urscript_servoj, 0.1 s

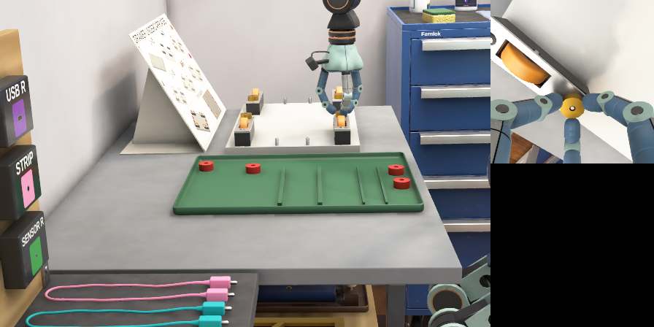R joints 9 10 123 3 35 61, 363 -57 831, 1 0 -100, 31 -95 1, 24, tips 0 -20 144, 17 11 145, -17 10 145. Torso joints 159. Base. Camera 217 1754 1238, 19 -94 -28, -98 -19 -4
servoj([0.1496, 0.1736, 2.1551, 0.0481, 0.6050, 1.0697])
rq_move(212)
set_thumb([0.000, -0.020, 0.144])
set_index([0.017, 0.011, 0.145])
set_middle([-0.017, 0.010, 0.145])
set_torso([0.159])
set_base([0.000, 0.000, 0.0000])

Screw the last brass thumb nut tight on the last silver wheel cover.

servoj([0.1512, 0.1793, 2.1493, 0.0527, 0.6137, 0.6108])
rq_move(208)
set_thumb([0.000, -0.024, 0.146])
set_index([0.018, 0.010, 0.145])
set_middle([-0.019, 0.011, 0.146])
